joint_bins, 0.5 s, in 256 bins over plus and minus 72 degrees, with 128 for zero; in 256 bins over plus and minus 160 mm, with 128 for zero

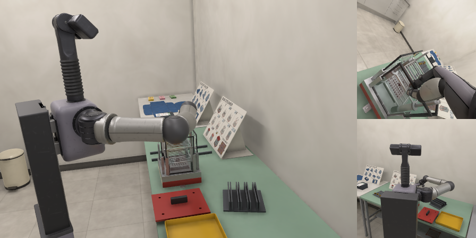R joints 91 51 86 106 -69 -49 -35, 471 -24 1014, 4 9 -100, 16 98 9, 3, tips 14 29 105, 18 45 106, 6 45 105, -10 42 103. Torso joints 823. Base. Camera -156 -1134 1503, 47 83 -29, 86 -51 -6

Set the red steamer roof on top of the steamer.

130 136 136 124 154 94 82 206 128 101 128 128 155 127 127 154 128 128 158 128 128 128 128 128
